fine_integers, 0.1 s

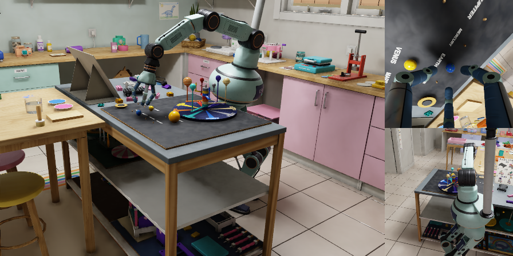R -344 -684 836, -11 -28 -95, -37 -88 30, 53, tips 0 -34 147, 30 17 147, -30 17 147. Base. Camera 638 -2156 1331, -41 85 -34, 90 44 2
-34445,-68388,83604,27883,-5545,-819,5285,0,-3425,14678,3015,1736,14665,-2966,1710,14695,0,0,0

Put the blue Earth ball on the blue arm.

-34859,-68958,82727,27820,-5574,-924,5288,0,-3444,14674,2990,1713,14658,-2980,1707,14689,-1,2,0
